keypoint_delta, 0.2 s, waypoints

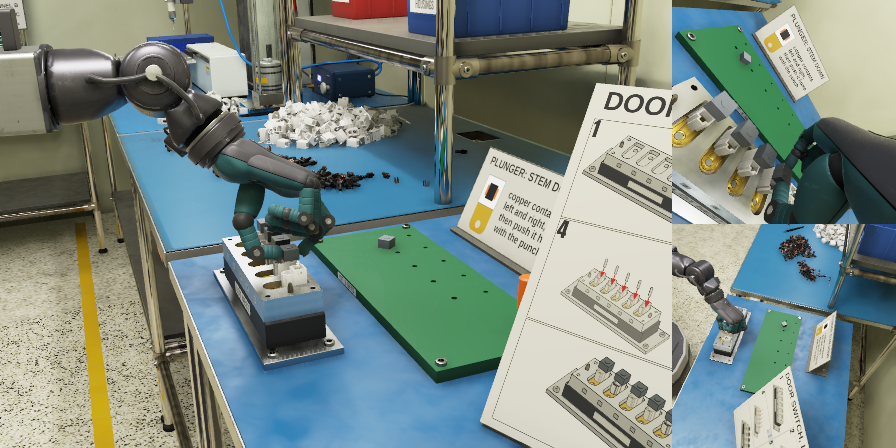R -57 295 714, 12 93 -34, 96 -2 28, 1, tips 17 32 104, 19 63 105, 6 33 76, -8 29 69, -17 31 61. Base. Camera 368, -1 34 94, 100 4 0

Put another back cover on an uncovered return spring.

R500500500495501498505500501t500495501i499504500m500500501r500500500l500500500 B500500500
